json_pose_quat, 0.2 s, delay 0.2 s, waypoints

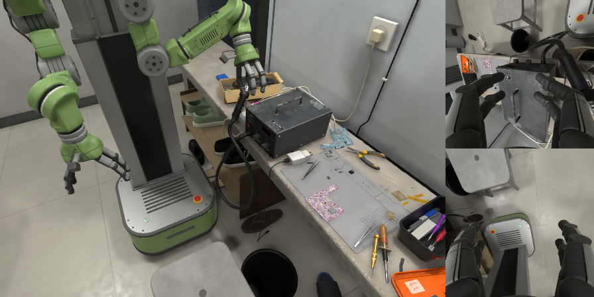R 325 -183 133, 3 2 -100, -19 -98 -3, 126, tips 18 -74 147, 18 74 147, -18 74 147, -18 -74 147. L 234 359 209, 52 -2 -85, -85 3 -52, 52, tips 19 34 147, 18 -34 146, -18 -34 146, -18 34 146. Camera 916 -62 673, -68 30 -67, 43 90 -4
{"right": {"position": [0.325, -0.183, 0.133], "rotation": [0.012, -0.995, 0.097, -0.015], "gripper": 0.126, "thumb": [0.018, -0.074, 0.147], "index": [0.018, 0.074, 0.147], "middle": [-0.018, 0.074, 0.147], "ring": [-0.018, -0.074, 0.147]}, "left": {"position": [0.234, 0.359, 0.209], "rotation": [0.187, -0.668, 0.693, -0.196], "gripper": 0.052, "thumb": [0.019, 0.034, 0.147], "index": [0.018, -0.034, 0.146], "middle": [-0.018, -0.034, 0.146], "ring": [-0.018, 0.034, 0.146]}}

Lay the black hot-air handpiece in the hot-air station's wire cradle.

{"right": {"position": [0.324, -0.183, 0.133], "rotation": [0.013, -0.995, 0.096, -0.016]}, "left": {"position": [0.237, 0.360, 0.210], "rotation": [0.191, -0.667, 0.693, -0.197], "thumb": [0.019, 0.034, 0.146], "ring": [-0.018, 0.035, 0.146]}}
